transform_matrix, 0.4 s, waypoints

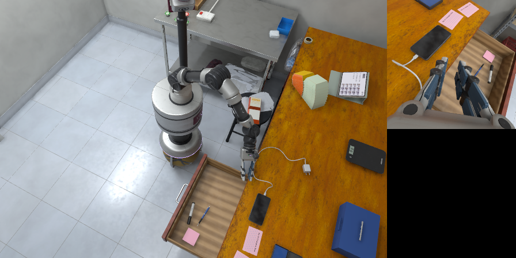R 606 -338 933, 28 -66 -69, -91 -41 3, 24. Camera 572 -946 2299, -22 47 -85, 90 44 0
matrix: 0.303 -0.911 0.279 0.606 -0.624 -0.411 -0.664 -0.338 0.720 0.027 -0.693 0.933; gripper: 0.024

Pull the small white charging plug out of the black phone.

matrix: 0.163 -0.959 0.232 0.703 -0.529 -0.284 -0.800 -0.324 0.833 0.008 -0.553 0.914
